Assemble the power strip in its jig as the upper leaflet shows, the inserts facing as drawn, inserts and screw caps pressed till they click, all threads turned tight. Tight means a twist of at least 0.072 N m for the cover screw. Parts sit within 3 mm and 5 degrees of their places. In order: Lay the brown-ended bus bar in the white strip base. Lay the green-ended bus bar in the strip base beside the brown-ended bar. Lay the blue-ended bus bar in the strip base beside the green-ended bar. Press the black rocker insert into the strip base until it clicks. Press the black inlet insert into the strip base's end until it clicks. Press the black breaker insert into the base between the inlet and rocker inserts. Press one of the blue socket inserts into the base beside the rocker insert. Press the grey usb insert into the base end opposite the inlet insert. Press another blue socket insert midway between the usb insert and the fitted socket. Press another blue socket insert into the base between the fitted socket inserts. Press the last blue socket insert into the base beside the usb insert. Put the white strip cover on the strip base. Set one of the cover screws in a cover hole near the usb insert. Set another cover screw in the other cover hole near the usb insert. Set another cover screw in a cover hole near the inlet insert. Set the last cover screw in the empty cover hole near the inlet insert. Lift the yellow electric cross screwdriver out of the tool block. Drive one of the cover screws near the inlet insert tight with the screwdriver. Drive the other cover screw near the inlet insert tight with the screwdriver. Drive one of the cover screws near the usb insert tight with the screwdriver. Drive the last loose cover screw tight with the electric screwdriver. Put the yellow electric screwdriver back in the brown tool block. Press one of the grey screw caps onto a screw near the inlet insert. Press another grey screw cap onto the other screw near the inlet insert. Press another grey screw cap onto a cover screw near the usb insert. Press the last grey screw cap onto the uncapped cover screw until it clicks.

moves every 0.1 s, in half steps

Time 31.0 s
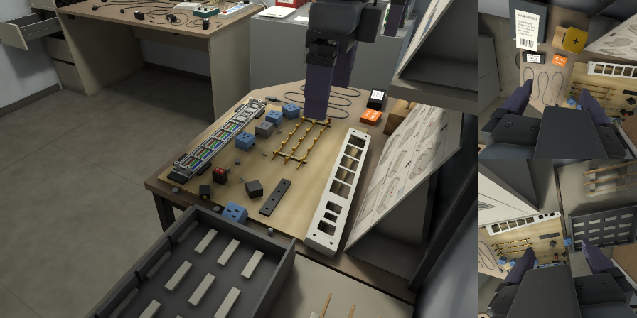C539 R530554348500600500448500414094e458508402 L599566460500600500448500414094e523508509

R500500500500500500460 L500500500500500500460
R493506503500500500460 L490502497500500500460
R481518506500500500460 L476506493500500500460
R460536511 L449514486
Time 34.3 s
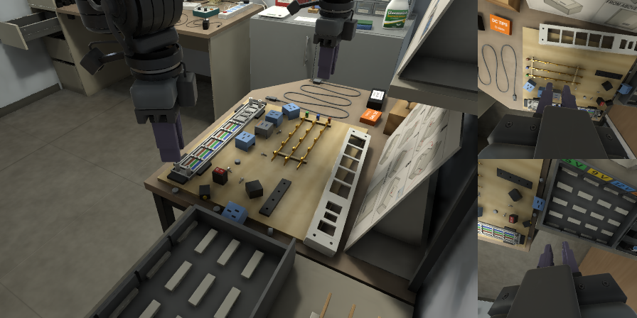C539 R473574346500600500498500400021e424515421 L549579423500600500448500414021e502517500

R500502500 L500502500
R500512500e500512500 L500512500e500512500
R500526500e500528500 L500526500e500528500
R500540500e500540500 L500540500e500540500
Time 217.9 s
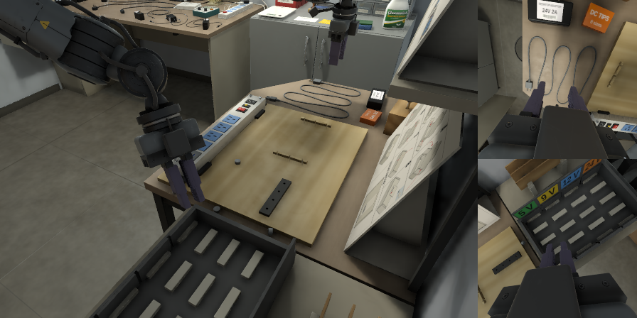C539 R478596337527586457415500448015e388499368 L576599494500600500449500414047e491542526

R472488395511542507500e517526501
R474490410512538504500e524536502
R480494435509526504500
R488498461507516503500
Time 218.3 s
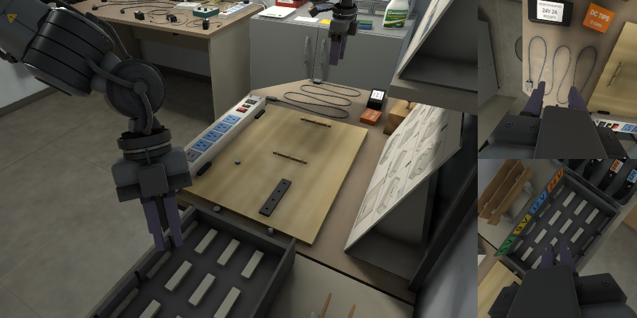C539 R472594317512590458404500473015e392505368 L576599494500600500449500414047e491542526

R494498483
R500500496
hold
hold
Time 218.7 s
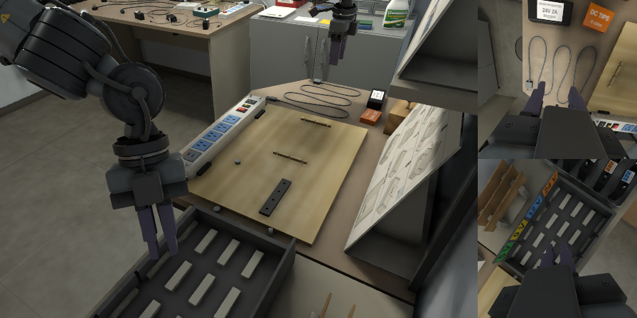C539 R472594315510591459403500476015e393506368 L576599494500600500449500414047e491542526

L500498500
R500490500e500490500 L500490500e500490500
R500474500e500474500 L500474500e500474500
R500462500e500462500 L500464500e500462500
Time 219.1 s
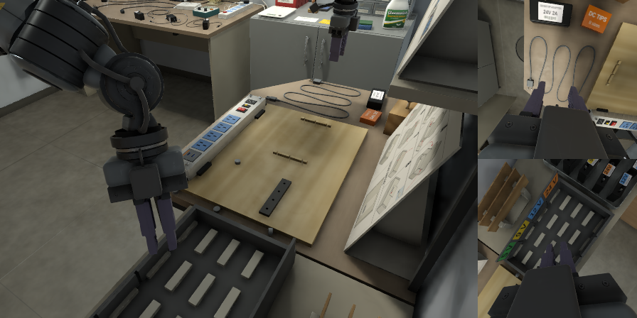C539 R472590315510591459403500476015e393504368 L576595494500600500449500414047e491539526

R500464500e500462500 L500464500e500460500
R500474500e500472500 L500474500e500470500
Re500488500 L500488500
hold
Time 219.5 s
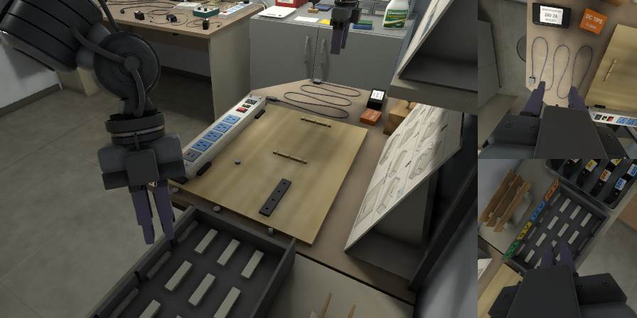C539 R472585315510591459403500476015e393498368 L576591494500600500449500414047e491533526

hold
R500498500
hold
B499499500
B493492500
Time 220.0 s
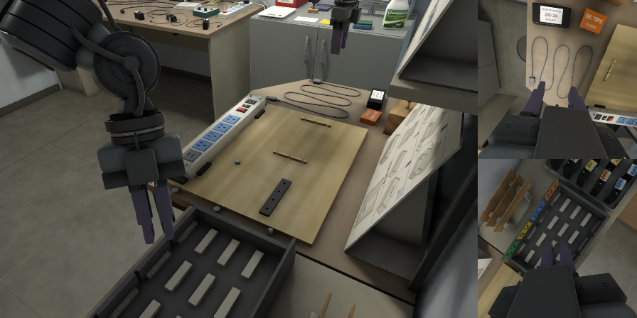C539 R472585315510591459403500476015e393498368 L576590494500600500449500414047e491533526

B483480500
B474468499
B470462499
B470463499
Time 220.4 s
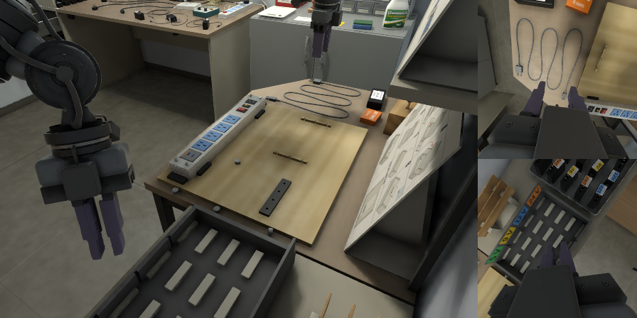C539 R454585308510591459403500476015e378498362 L558591487500600500448500414047e476533521

B475470500
B485482500
hold
hold
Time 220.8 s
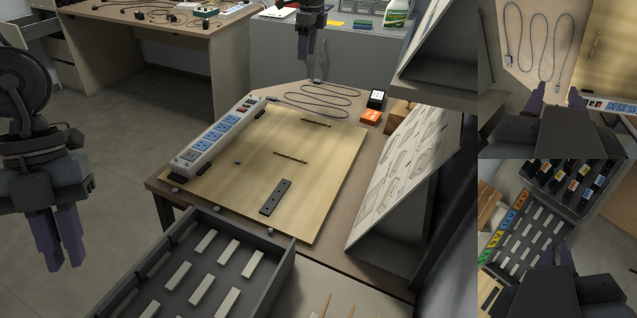C539 R446585306510591459403500476015e367498359 L550591485500600500448500414047e465533517

hold
hold
hold
hold
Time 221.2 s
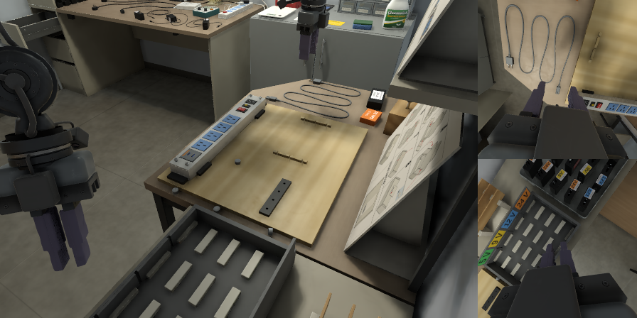C539 R446585306510591459403500476015e368498359 L551591485500600500448500414047e466533517

L515498491499502498519
L533498480497502495500
L559494462494504490500
L583492448492506486500
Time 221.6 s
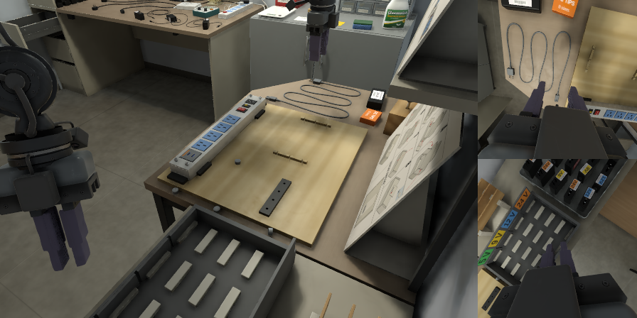C539 R446585306510591459403500476015e368498359 L560590479505600497446500416053e471535514

L599490436491508485500
L605490434490508483500
L598492438492506486500
L588494445492504491500
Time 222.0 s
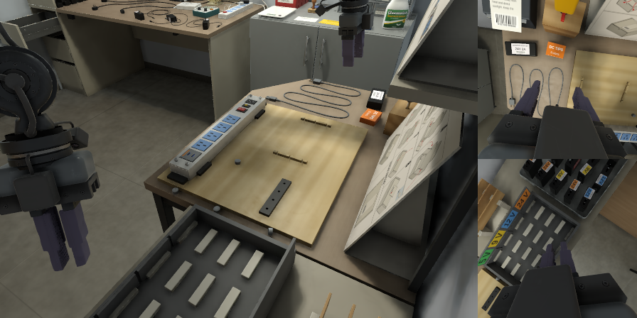C539 R446585306510591459403500476015e368498359 L582588465515598490442500419066e487536504

L580496451
L569498456498502497500
L562498463
L554500470
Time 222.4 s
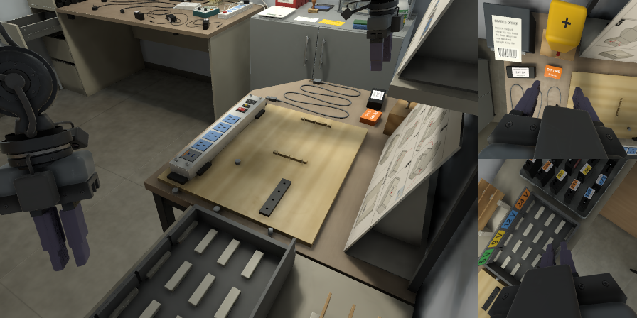C539 R446585306510591459403500476015e368498359 L597588456517598488441500419066e502535497

L539500476
L524498486
L510500494
L503500498
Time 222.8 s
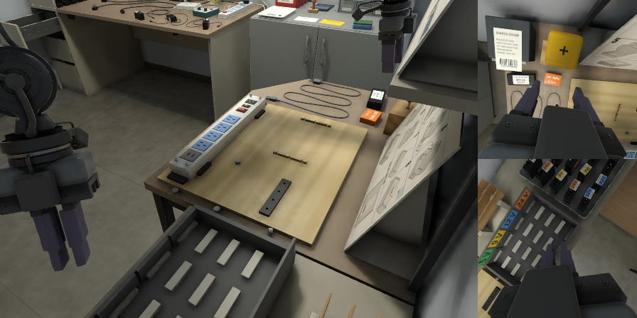C539 R446585306510591459403500476015e368498359 L602588453517598488441500419066e509533494

hold
hold
L505504497
L512510493
L522516487
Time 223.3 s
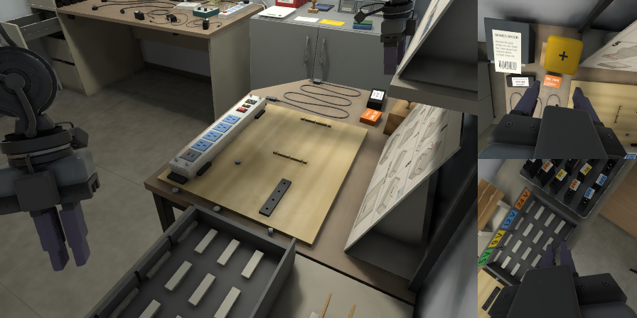C539 R446585306510591459403500476015e368498359 L604589452517598488441500419066e510532493

L530520480500502500500
L533522478
L536520478
L533514480
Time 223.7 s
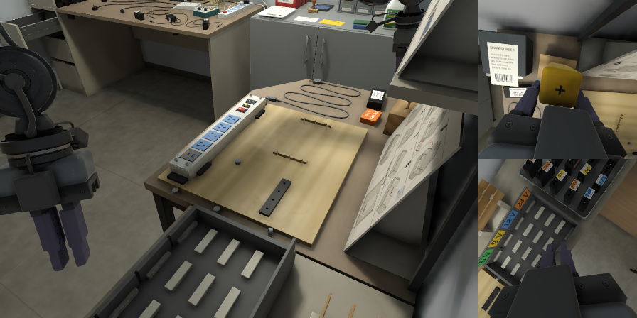C539 R446585306510591459403500476015e368498359 L611594447517598488440500420066e518529489

L531506481
L527504483
L524504486
L517504490
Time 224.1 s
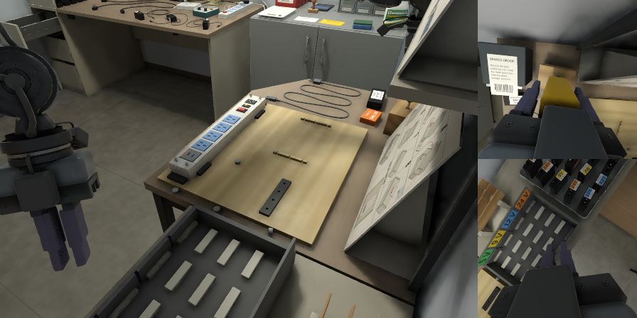C539 R446585306510591459403500476015e368498359 L617595444517598488440500420066e526525486

L512502493500502500460
L505500497500500500460
L502498499500500500460
L500500500500500500460
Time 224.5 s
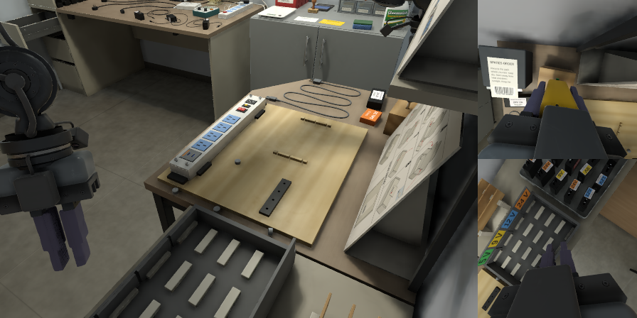C539 R446585306510591459403500476015e368498359 L618595443516598488440500420046e528523485

L500500500500500500460
L500500500500500500490
L500500500500500500490
L500498500500500500490
L500494500
L500482500
L500468500
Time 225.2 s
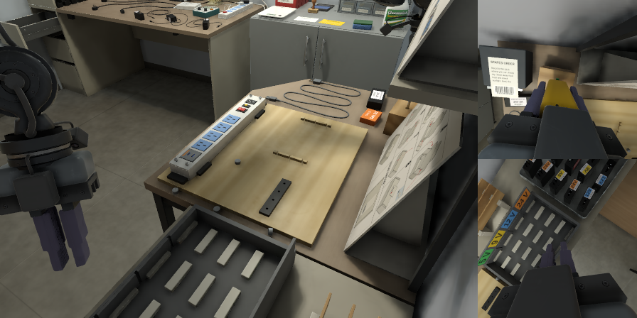C539 R446585306510591459403500476015e368498359 L618594443517598488440500420046e527524486

L500454500500500500500
L500446500
L500438500
L495438503
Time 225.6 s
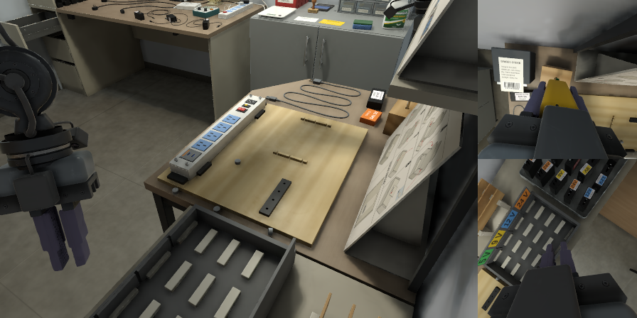C539 R446585306510591459403500476015e368498359 L618582443517598488440500420046e526525486

L479452512
L461468524
L437484538
L421494548
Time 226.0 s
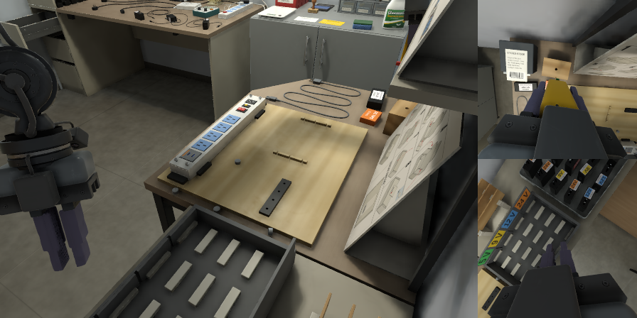C539 R446585306510591459403500476015e368498359 L609575448517598488440500420046e517530491

L412502551
L406504550
L400504544
L393504536
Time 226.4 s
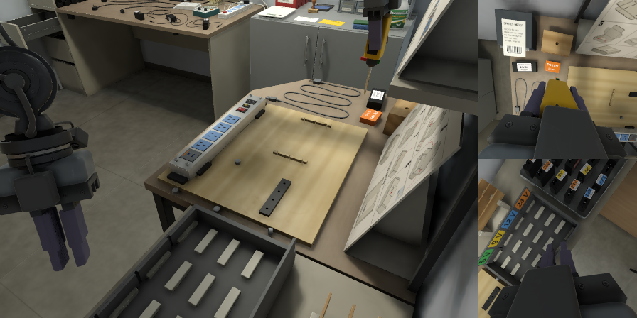C539 R446585306510591459403500476015e368498359 L588575459517598487440500420046e496536500

L388504528
L384506521
L381506520500498500500
L381506520
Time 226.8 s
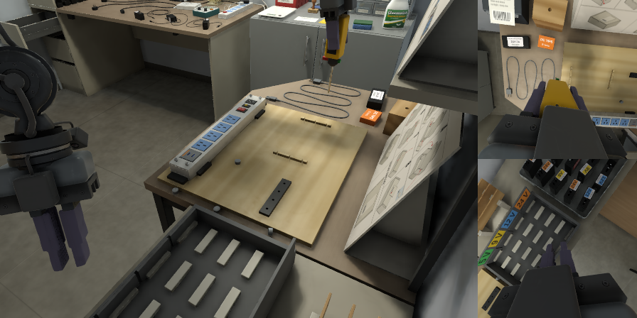C539 R446585306510591459403500476015e368498359 L563576464517598488441500420046e474535513

L381504520
L382504517
L382504517
L387504517
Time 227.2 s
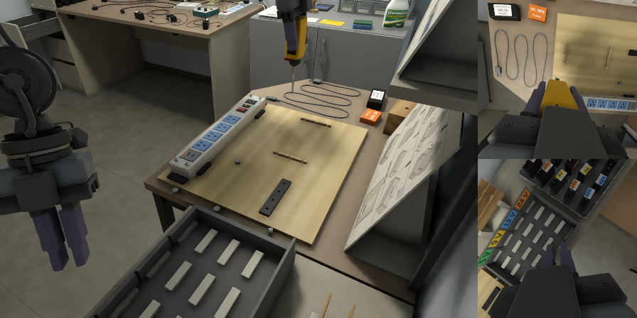C539 R446585306510591459403500476015e368498359 L537577468518598488441501419046e461527537

L399506514
L414508512
L435512509
L457514507
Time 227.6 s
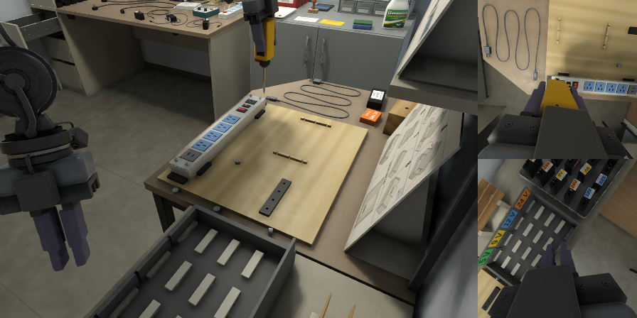C539 R446585306510591459403500476015e368498359 L517579471517598488441501419046e480516563

L479512503500498500500
L494508501
L500504500
hold
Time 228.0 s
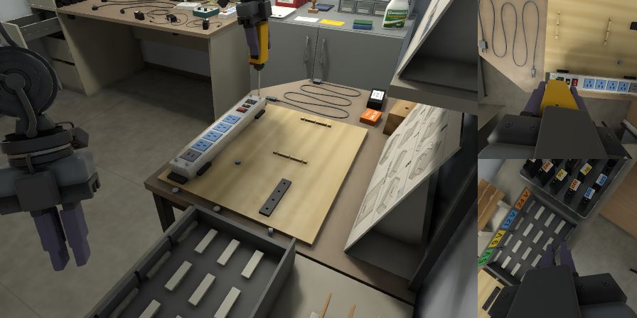C539 R446585306510591459403500476015e368498359 L514581471517598488441500419046e486514565

hold
hold
hold
hold
hold
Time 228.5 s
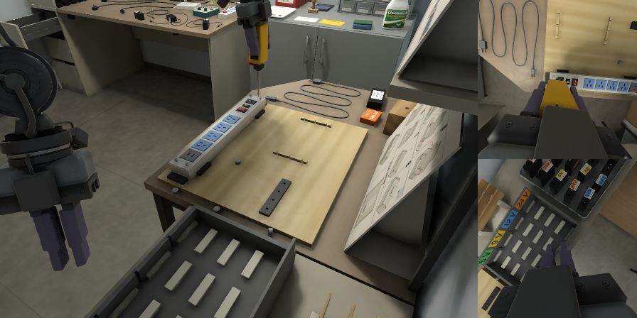C539 R446585306510591459403500476015e368498359 L514582472517598488441500419046e487514565

L503498501
hold
hold
hold
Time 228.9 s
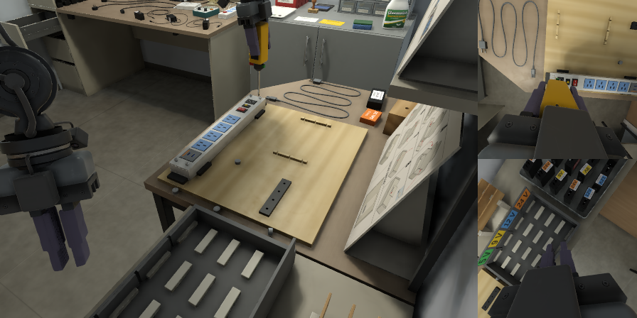C539 R446585306510591459403500476015e368498359 L515582472517598488441500419046e486514565

L503498501501500502500
L507500503
L507502503499500503500
L511502507
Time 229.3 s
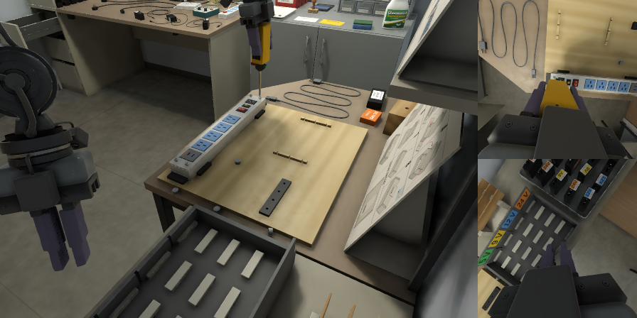C539 R446585306510591459403500476015e368498359 L516582472516598488441499419046e476515562

L507506508
L504508507
L504508502
L500508500
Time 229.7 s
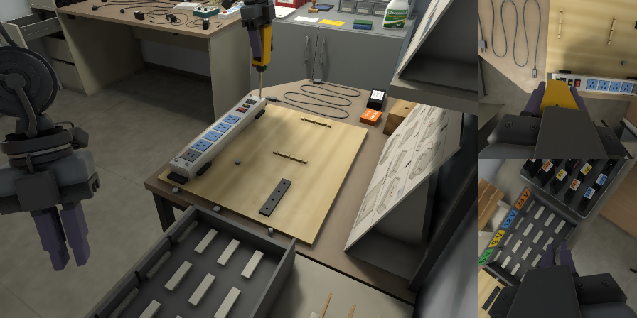C539 R446585306510591459403500476015e368498359 L516584473516598489442500419046e470516560

L502510499
L502512499500500500500
L502514499
hold
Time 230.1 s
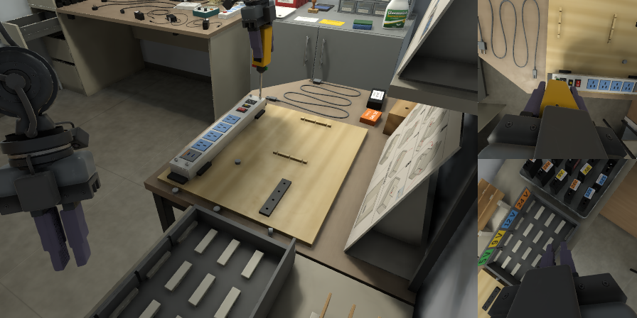C539 R446585306510591459403500476015e368498359 L517584473515598489442500419047e469516559

L498516501e497500499
Le481502492
hold
L498516501
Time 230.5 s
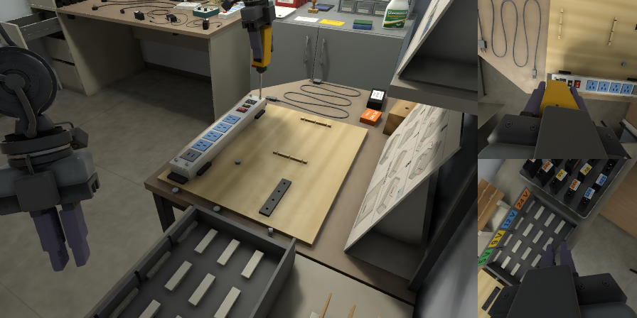C539 R446585306510591459403500476015e368498359 L517584473516598488440500420047e470516560

hold
hold
hold
L495514503
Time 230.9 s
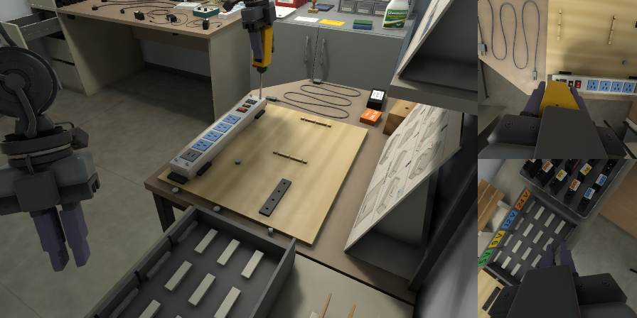C539 R447585306510591459403500476015e368498359 L518585473515598488441499419047e470516560

hold
hold
hold
L498512501
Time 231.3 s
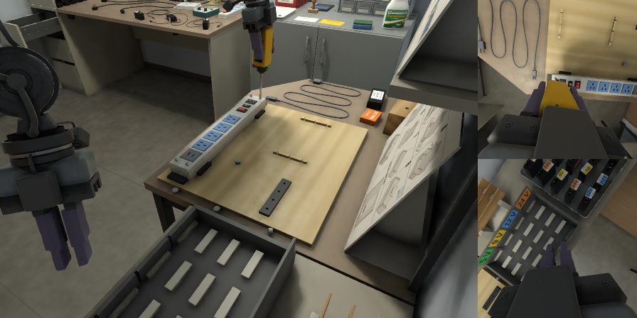C539 R446585306510591459403500476015e368498359 L517585473516598488442500419047e467517558

hold
L497512502
L497512502
hold
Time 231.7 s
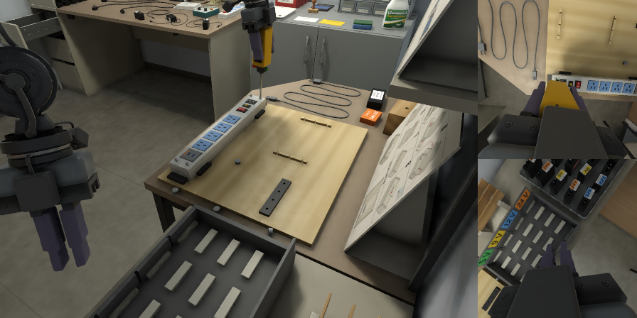C539 R446585306510591459403500476015e368498359 L517585473516598488441499419047e470516560

L497514502
hold
hold
hold
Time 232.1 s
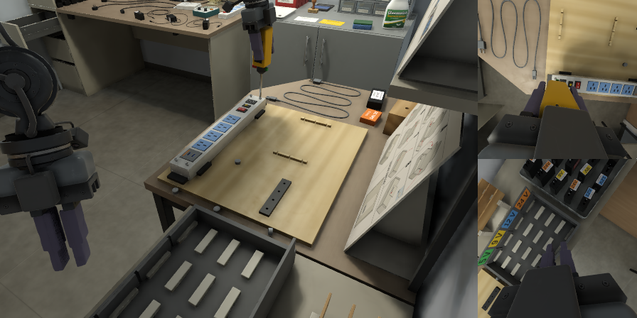C539 R446585306510591459403500476015e368498359 L517585473516598488440500420047e470517559

hold
L494514501
hold
hold
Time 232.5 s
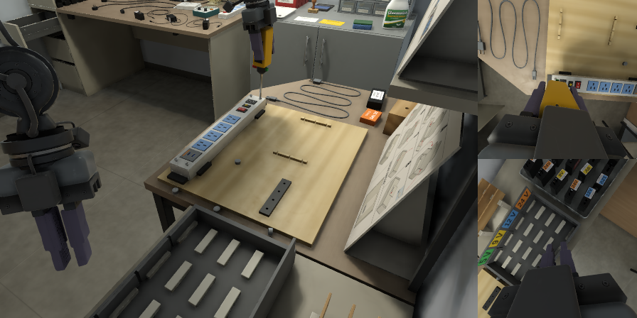C539 R446585306510591459403500476015e368498359 L517586473516598488442500418047e467517558

hold
hold
hold
hold
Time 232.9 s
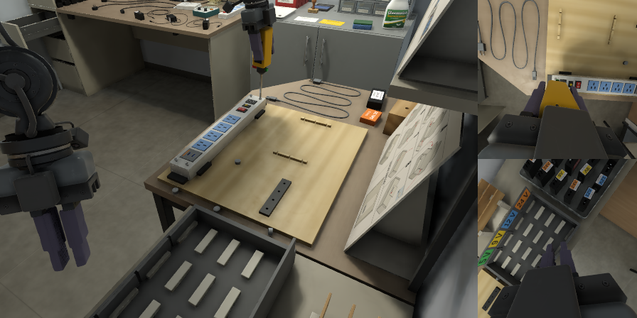C539 R446585306510591459403500476015e368498359 L517586473516598488441499419047e470516559

hold
hold
hold
hold
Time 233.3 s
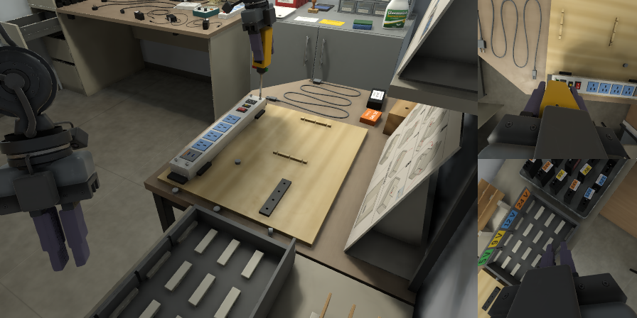C539 R446585306510591459403500476015e368498359 L517586473516598489442500418047e471517560

hold
L494512501
hold
hold
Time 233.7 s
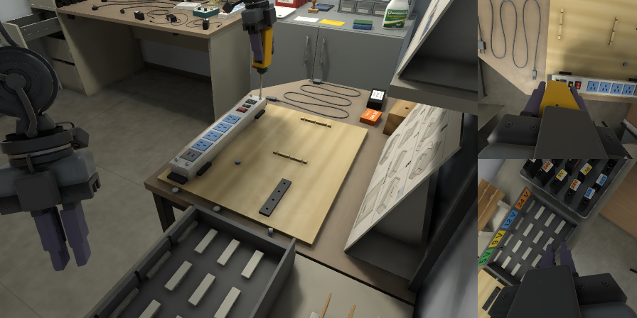C539 R446585306510591459403500476015e368498359 L517586473516598488442500418046e469517559

hold
hold
hold
L495508503
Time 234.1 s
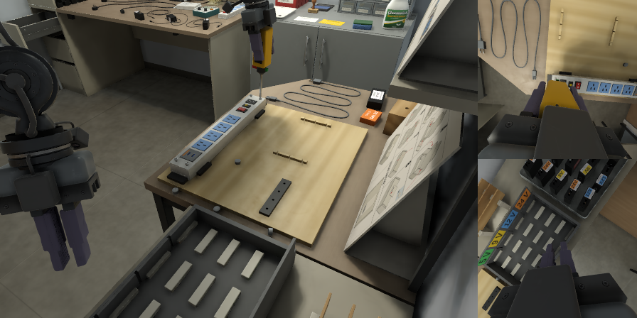C539 R446585306510591459403500476015e368498359 L517586473516598488441500419046e470517559

L494504501
L494500501501500502500
L497494502501496502500
L496486500501494502500
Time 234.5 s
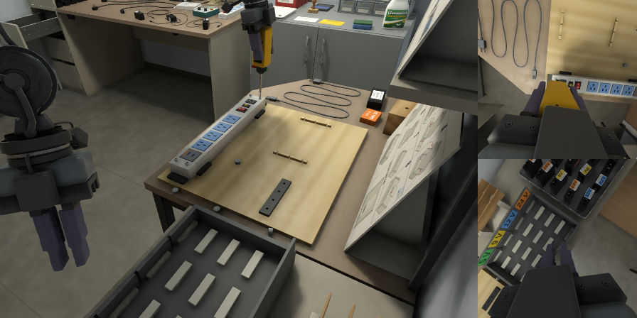C539 R446585306510591459403500476015e368498359 L517585473516598488443500418046e471516560

L498480501501496502500
L500482500
L497486499
L493492504
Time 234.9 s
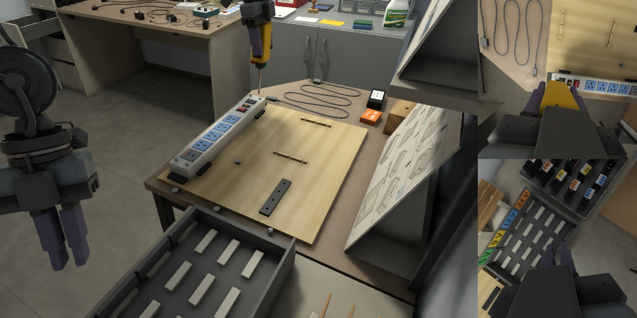C539 R446585306510591459403500476015e368498359 L516582473516598489444500417046e474516562

L489498509
L478502513499504498500
L471502518497506499500
L477500516497504499500e537472531
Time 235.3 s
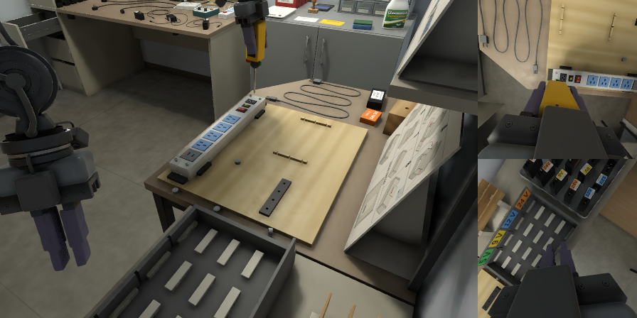C539 R446585306510591459403500476015e368498359 L511582476516598487442499418046e479511567

L478502511e548480522
Le531492509
L496498500e502500499
Le504500500
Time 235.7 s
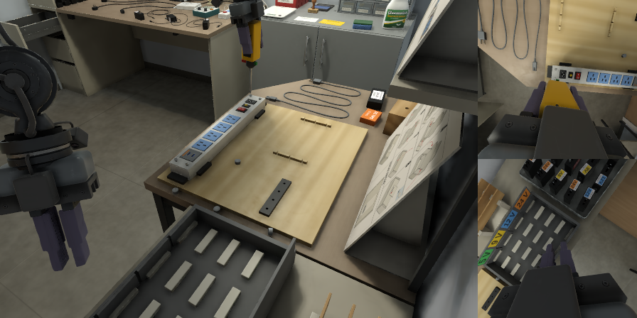C539 R446585306510591459403500476015e368498359 L509583477516598487442499419046e485509570

Le504500500
Le499500498
Le499500498
hold
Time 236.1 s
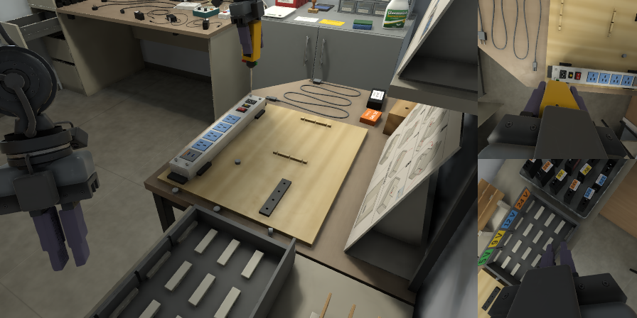C539 R446585306510591459403500476015e368498359 L510583477516598487442499419046e485509570

hold
L501500502499502498500
L499502503
L498506501501500497500
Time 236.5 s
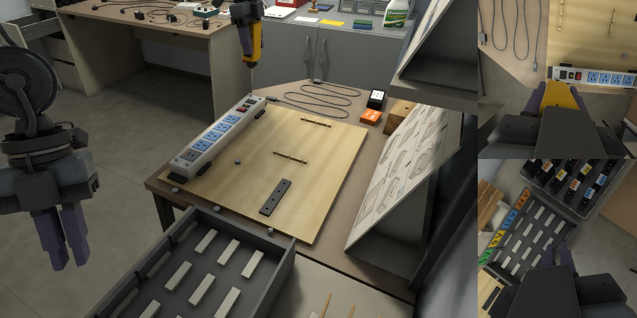C539 R446585306510591459403500476015e368498359 L510583477517598487441499419046e486509571

L496508500e529502499
L501508502
L496508500
L500510500
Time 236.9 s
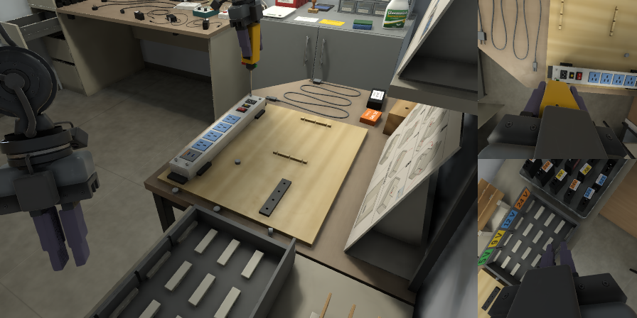C539 R446585306510591459403500476015e368498359 L509584478518598487441500419046e490509570

L501512502
L501516502
L500516500499502498500
L500518500
